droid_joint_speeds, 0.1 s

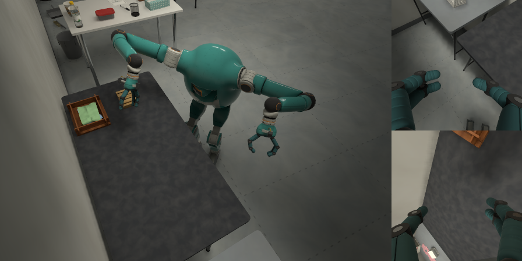R joints 148 106 -94 131 -93 75 59, 504 -299 204, 56 1 -83, -83 3 -56, 110, tips 0 -64 146, 12 63 147, -12 62 147. L joints 20 95 38 121 -101 88 -41, 498 422 189, 57 12 -82, 20 -98 0, 56, tips 0 37 134, 12 -36 136, -12 -36 136. Torso joints 316. Base. Camera 1214 343 1136, -59 -21 -78, -38 92 4

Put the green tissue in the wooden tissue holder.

done
